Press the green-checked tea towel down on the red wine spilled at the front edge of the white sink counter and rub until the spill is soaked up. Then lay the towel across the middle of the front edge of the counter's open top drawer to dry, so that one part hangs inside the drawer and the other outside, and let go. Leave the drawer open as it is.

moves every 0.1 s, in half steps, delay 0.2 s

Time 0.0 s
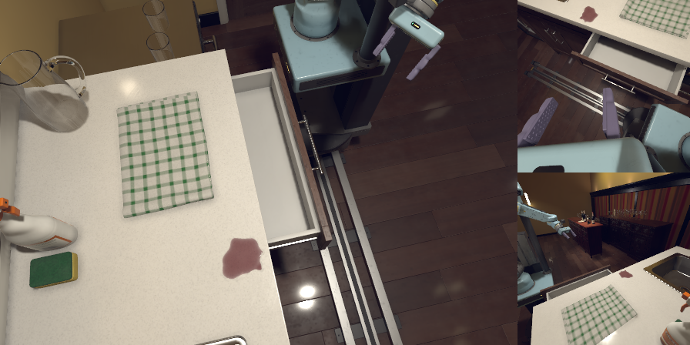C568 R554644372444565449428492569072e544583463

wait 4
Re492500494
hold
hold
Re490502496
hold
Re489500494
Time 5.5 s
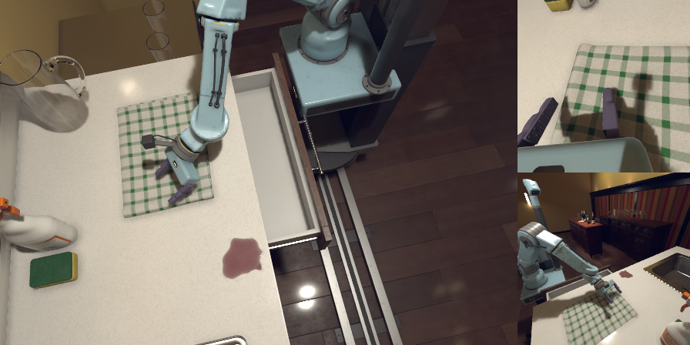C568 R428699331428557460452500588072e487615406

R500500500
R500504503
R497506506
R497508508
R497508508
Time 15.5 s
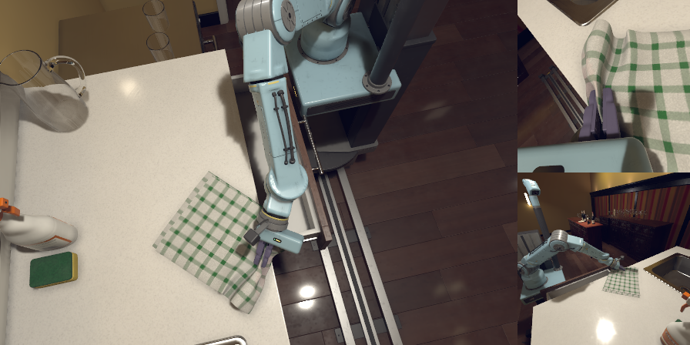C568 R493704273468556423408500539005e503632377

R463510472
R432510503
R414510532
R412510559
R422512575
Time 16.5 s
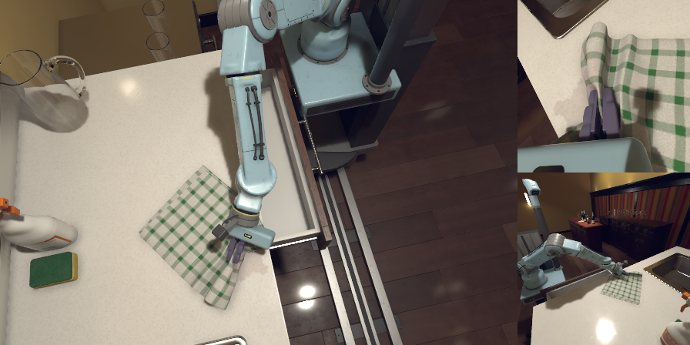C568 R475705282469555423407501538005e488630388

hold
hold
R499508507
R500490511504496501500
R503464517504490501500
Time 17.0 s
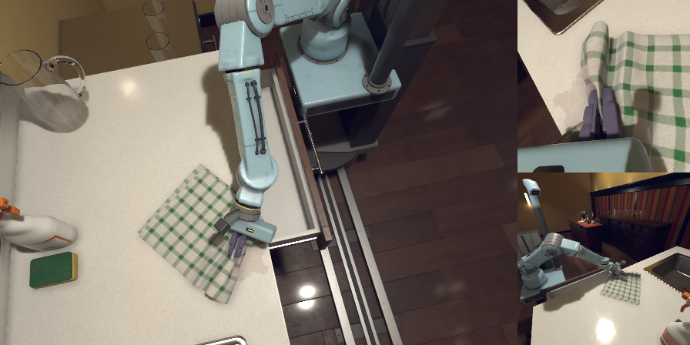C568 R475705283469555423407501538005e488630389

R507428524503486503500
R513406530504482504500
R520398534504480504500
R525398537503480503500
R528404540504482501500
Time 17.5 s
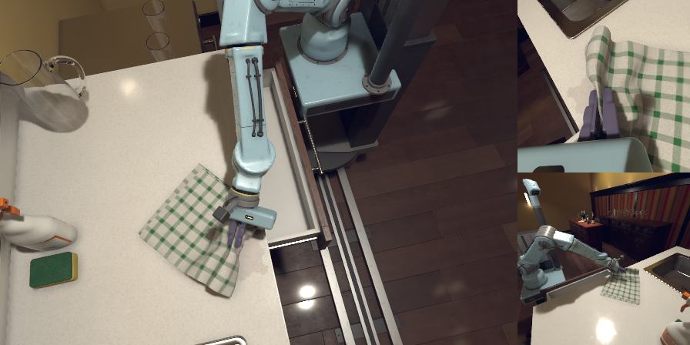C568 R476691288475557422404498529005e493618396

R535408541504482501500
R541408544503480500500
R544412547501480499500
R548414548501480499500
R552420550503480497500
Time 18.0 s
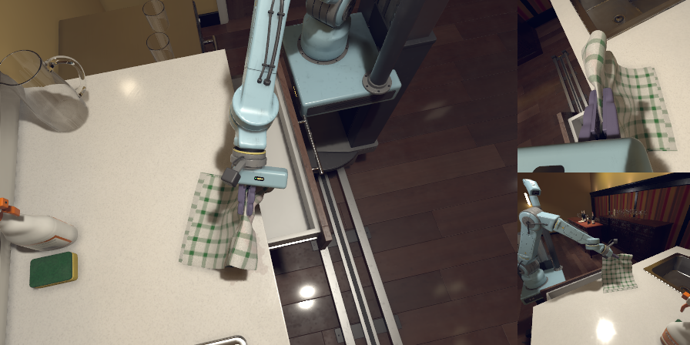C568 R485665298488559420401496511005e513598408

R554422551501480496500
R556422551501480496500
R552430547500482497500
R544440538499484496500
R530456527499486496500
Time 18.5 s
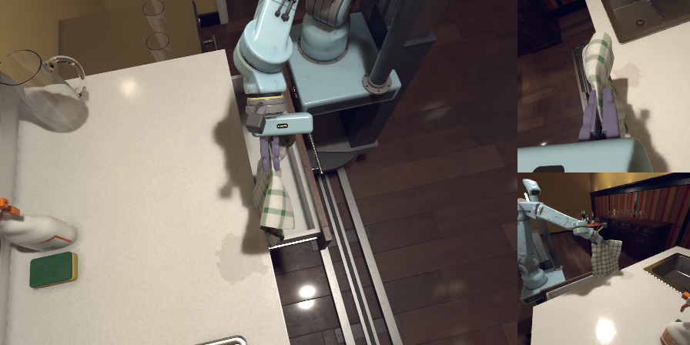C568 R501641314506559420400498491005e528587428

R518472516
R508490506500496500500
R504498501
hold
hold
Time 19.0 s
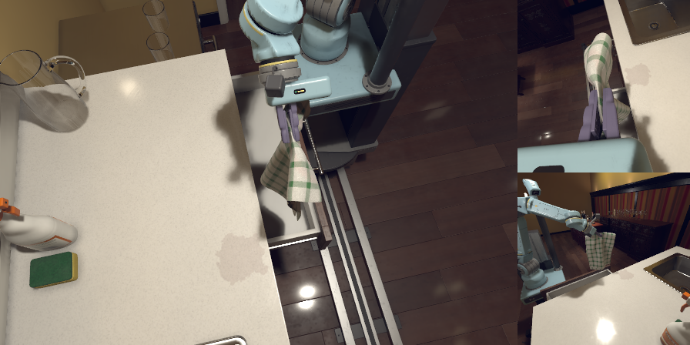C568 R507633319513559420401500484005e531585433

hold
hold
hold
hold
hold
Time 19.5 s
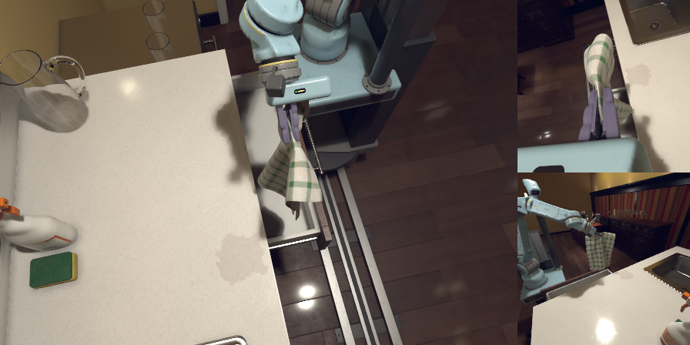C568 R507633319514559420401500483005e530585433

hold
hold
hold
hold
hold
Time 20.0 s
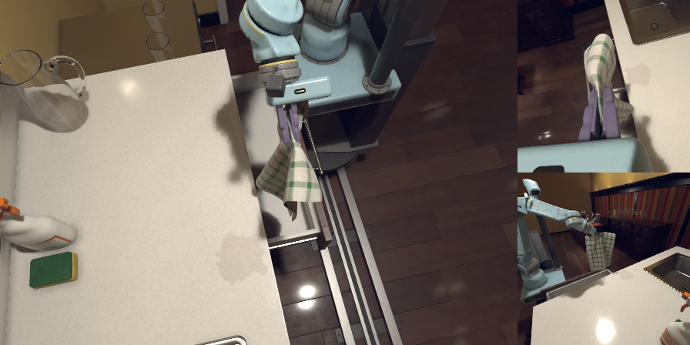C568 R507633319513559420401500483005e530585433

hold
hold
hold
hold
hold
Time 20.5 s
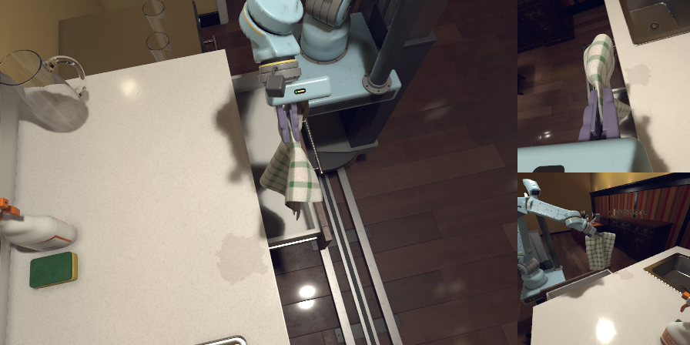C568 R507633319513559420401500483005e530585433

hold
hold
hold
hold
hold
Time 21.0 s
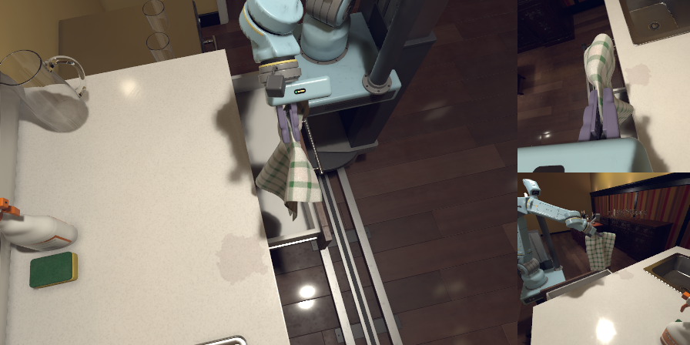C568 R507633319513559420401500483005e530585433

hold
hold
hold
hold
hold
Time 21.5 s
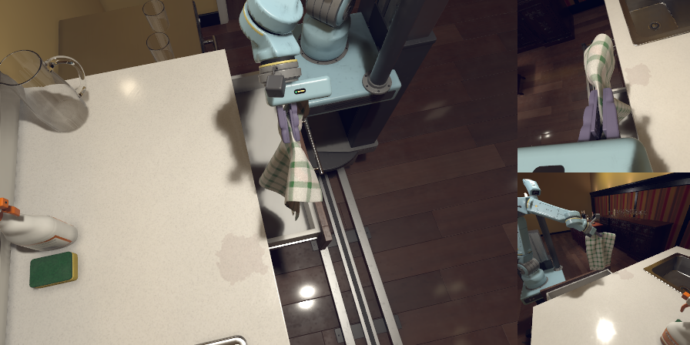C568 R507633319513559420401500483005e530585433

hold
hold
hold
hold
hold
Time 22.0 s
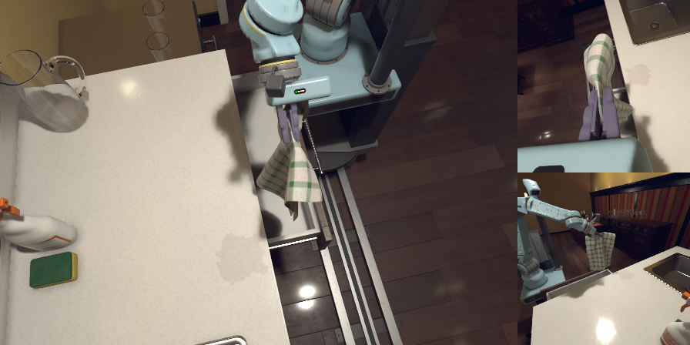C568 R507633319513559420401500483005e530585433

hold
hold
B500499500
B500491500
B500477500
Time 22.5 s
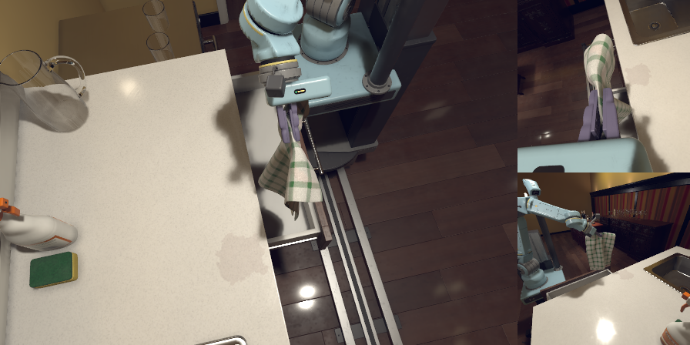C568 R507633319513559420401500483005e530585433

B500463500
B500452500
B500445500
B500443500
B500446500
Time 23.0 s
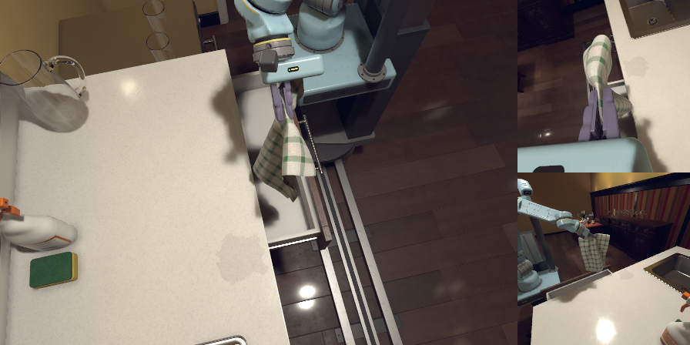C568 R503633335513559420401500483005e526585452

B500454500
B500466500
B500479500
hold
hold
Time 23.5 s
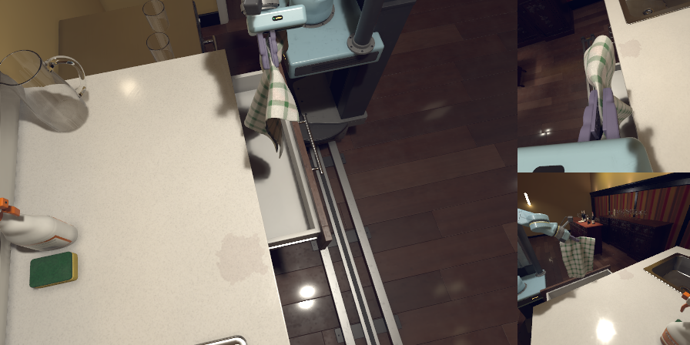C568 R498633360514558420401500483005e522585474

hold
hold
hold
hold
hold
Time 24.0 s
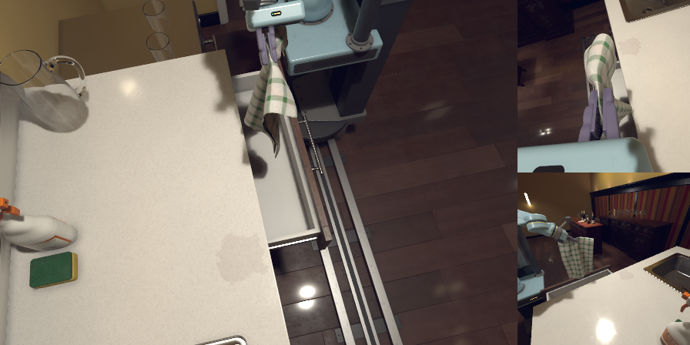C568 R498633360513559420401500483005e522585474

R501522501
R504548501
R507576501503496500500
R508596503
R508606506500496500500
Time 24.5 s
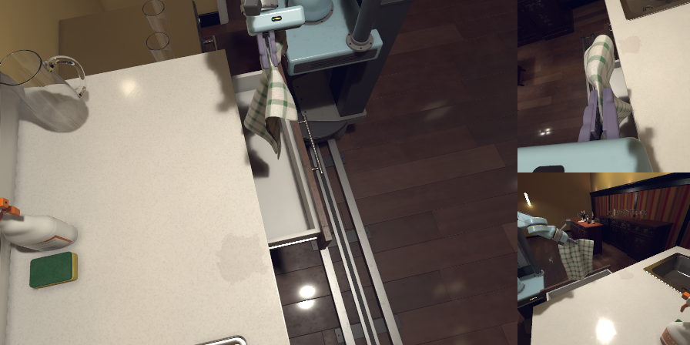C568 R499640361514559420401500483005e520586472

R513606507500496500500
R523594509
R534584509501498501500
R544572510501498501500
R549564510e514508469
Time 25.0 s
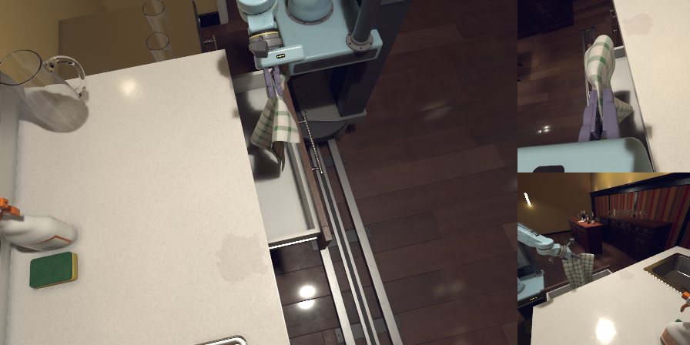C568 R503667362516560421402500481005e512589465

R558560513e533506465
R568560514e537506463
R569558516e537508463
R575556516
R575558516
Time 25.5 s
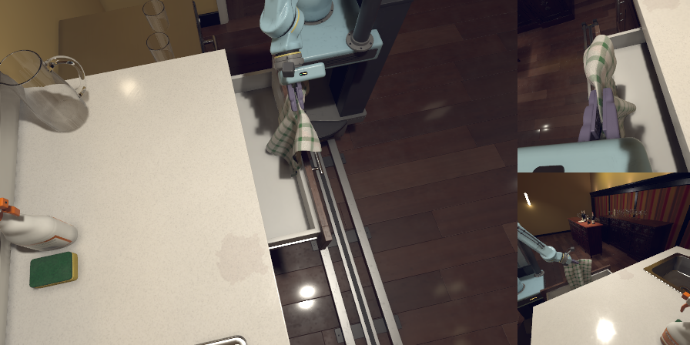C568 R518684365516560422402500480005e519592456

R565564514
R554568511
R542568509e543534441
R533568507e551538438
R524570507e551544435
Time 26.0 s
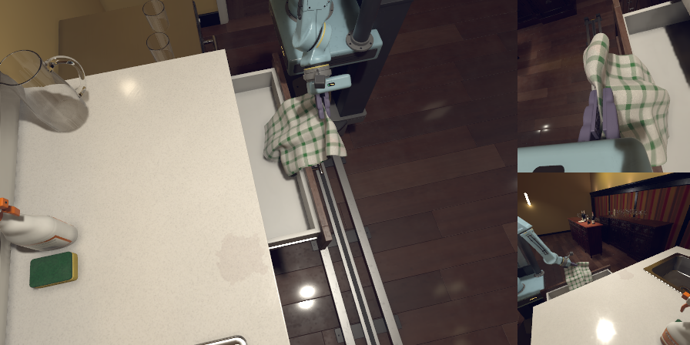C568 R534699368516560422402500480005e528596445

R516568504e548548438
R514562503e544548445
R511550503e534542458
R507534501e520526472
R504518501
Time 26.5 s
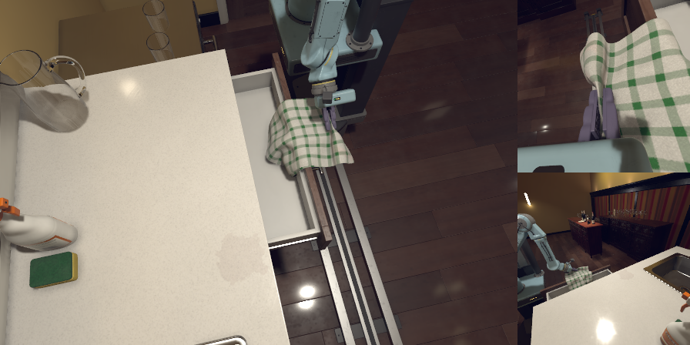C568 R541719370516560422402500480005e543610426

hold
R501502501
hold
hold
hold
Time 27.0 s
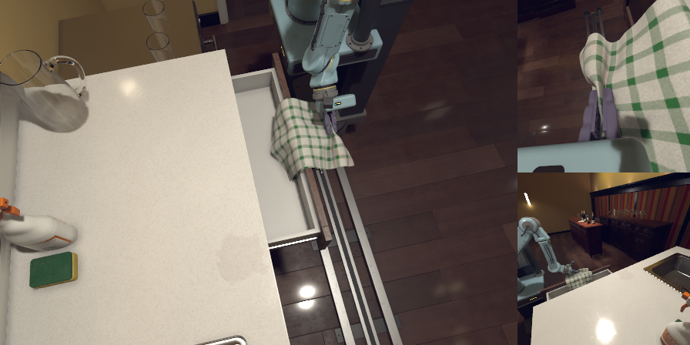C568 R542722370516560422402500480005e544612424

hold
R500502500500500500520
R500504500500500500540
R503502500500498500540
R503498500500498500540
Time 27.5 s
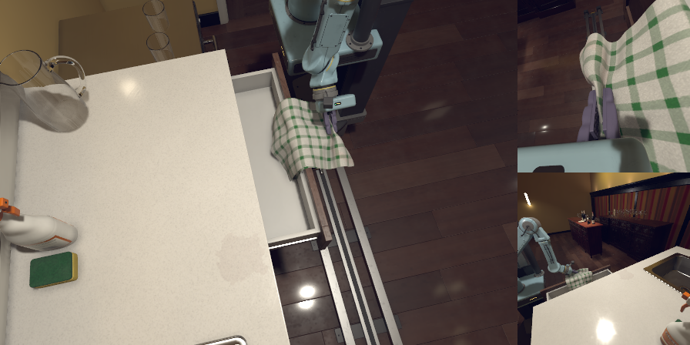C568 R542722370516560422402500480010e544612424

R503494500500500500540
R501490501
R500476506
R496456510
R493430513
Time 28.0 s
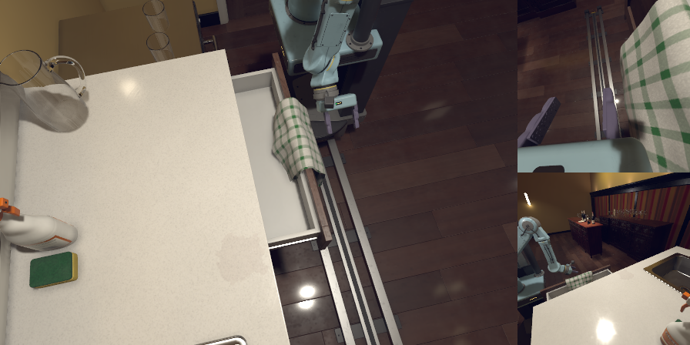C568 R542722370516560422402500480072e544612425

R490410516
R487402513
R486402511
R486410508
R487424507
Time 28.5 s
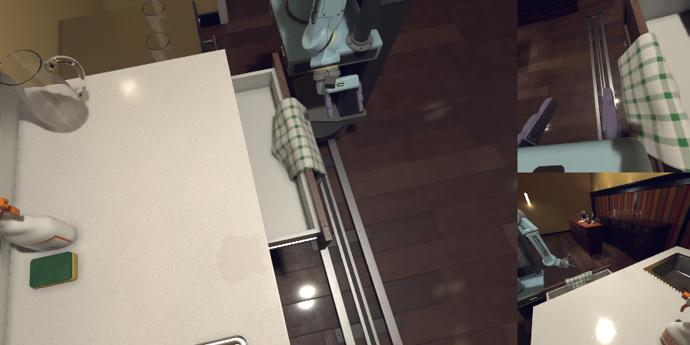C568 R540700374516560422402500480072e539593449

R489446503
R493468501
R497486500
hold
hold
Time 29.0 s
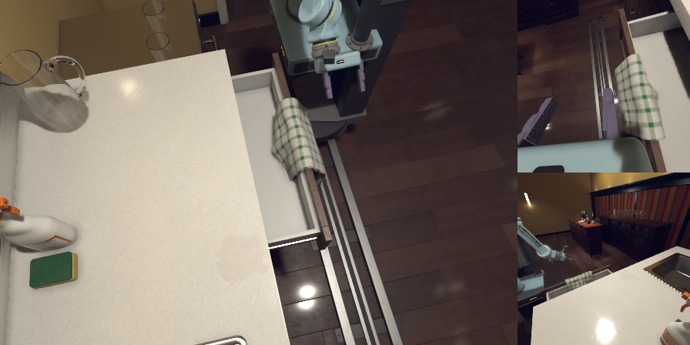C568 R537685375516560422402500480072e536588462

hold
hold
hold
R501500499
hold
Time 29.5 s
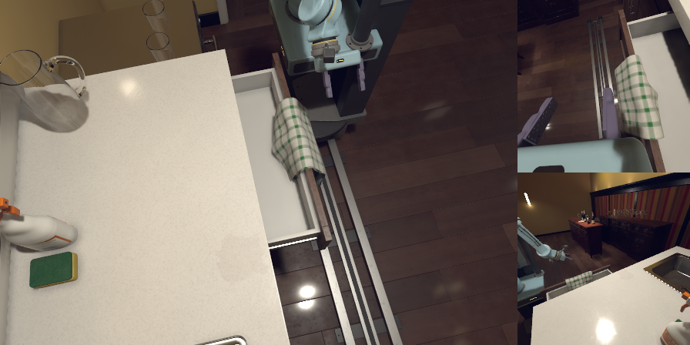C568 R537684375516560422402500480072e536588462

hold
hold
hold
hold
hold
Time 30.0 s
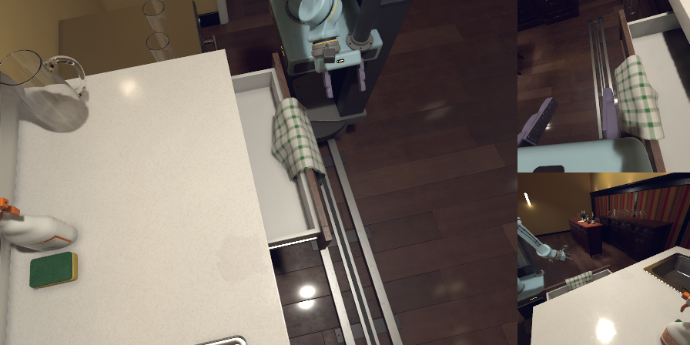C568 R537684375516560422402500480072e536588462

hold
hold
hold
hold
hold
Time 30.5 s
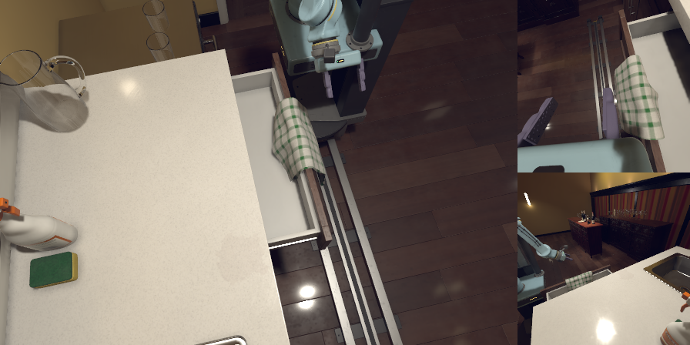C568 R537684375516560422402500480072e536588462

hold
hold
hold
hold
hold
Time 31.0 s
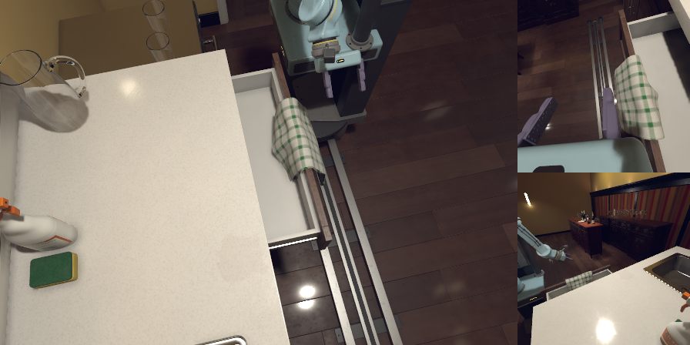C568 R537684375516560422402500480072e536588462

hold
hold
hold
hold
hold
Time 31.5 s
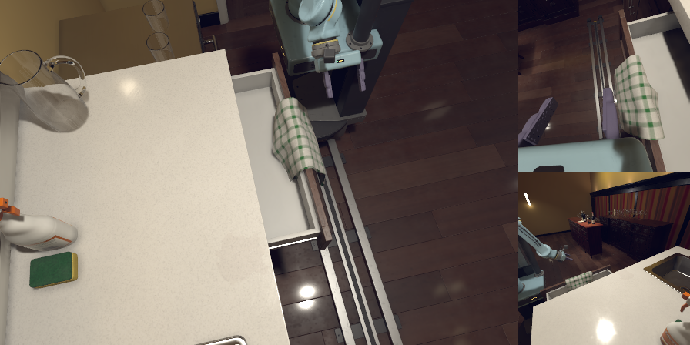C568 R537684375516560422402500480072e536588462

done
